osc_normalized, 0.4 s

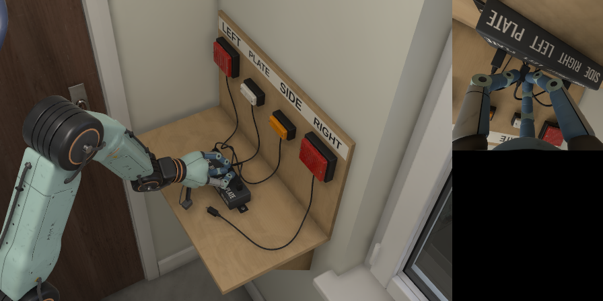R 517 184 69, 88 5 -47, -3 100 5, 5, tips 0 -23 145, 6 1 147, -4 1 147. Base. Camera 108 -615 1109, 31 60 -73, 89 -46 0

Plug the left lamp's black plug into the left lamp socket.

[-0.002, 0.000, -0.061, 0.000, 0.000, 0.000, 0.36, 0.000, 0.054, -0.055, -0.044, -0.025, -0.100, 0.042, -0.025, -0.099, 0.000, 0.000, 0.000]
